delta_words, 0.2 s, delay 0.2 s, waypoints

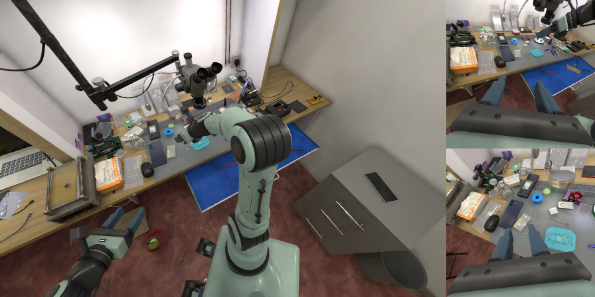R -191 576 462, -64 70 31, 53 11 84, 34. L -295 544 124, 8 48 88, 100 -4 -6, 60. Camera 752, 0 82 57, 100 0 0

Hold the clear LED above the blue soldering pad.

R right 21 down 39 away 31 tipnear 3 cw 19 tipright 3 L right 39 down 28 away 79 tipaway 3 cw 4
